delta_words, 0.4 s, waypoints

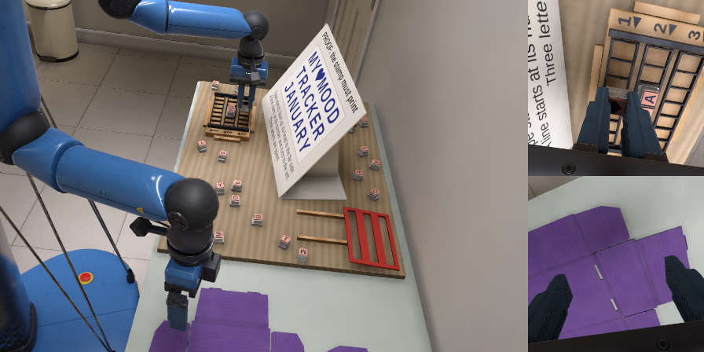R -40 712 470, 0 100 0, 22 0 98, 94. L 42 752 1129, 0 100 0, -100 0 4, 17. Base. Camera 839, 8 67 74, 99 -12 0

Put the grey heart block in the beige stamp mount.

R right 0 L down 3 near 1 tipaway 0 close 17
